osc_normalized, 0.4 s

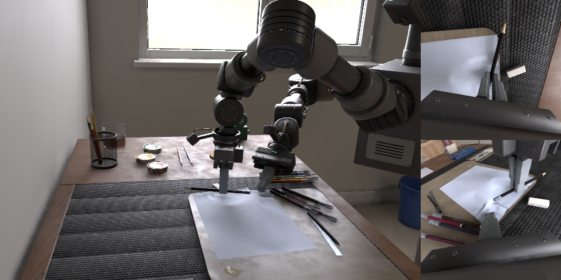R 307 385 27, -10 87 -49, 99 11 0, 0. L 375 469 33, 0 0 -100, 46 -89 0, 7. Camera -126 1285 469, 53 -79 -31, -82 -57 4

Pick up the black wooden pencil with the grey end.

[0.000, 0.000, 0.000, 0.000, 0.000, 0.000, 1.00, 0.042, -0.001, 0.190, 0.000, 0.000, 0.000, 0.94]
